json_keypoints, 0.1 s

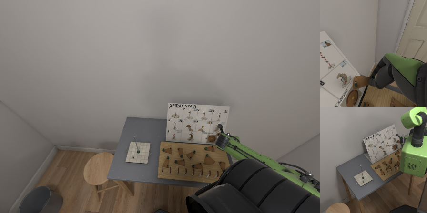R 290 -609 155, 44 -24 -87, -50 -86 -1, 2, tips 15 36 124, 15 61 125, 7 45 62, -10 43 56. Base. Head -29 46. Camera 121 -40 893, 61 -33 -72, -48 -88 0
{"arm": {"points": [237.5, -580.1, 259.2, 295.6, -599.7, 155.5, 284.5, -618.7, 155.2], "thumb": [14.8, 35.8, 124.3], "index": [15.5, 60.9, 125.1], "middle": [6.8, 44.8, 62.4], "ring": [-10.1, 42.9, 55.6]}, "base": [0.0, 0.0, 0.000], "head": [-0.499, 0.801]}

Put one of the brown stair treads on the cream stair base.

{"arm": {"points": [262.5, -590.7, 280.8, 325.2, -598.3, 178.2, 319.6, -617.4, 178.2], "thumb": [15.7, 44.8, 121.9], "index": [16.4, 51.3, 122.1], "middle": [6.7, 44.3, 63.1], "ring": [-10.0, 42.6, 55.9]}}
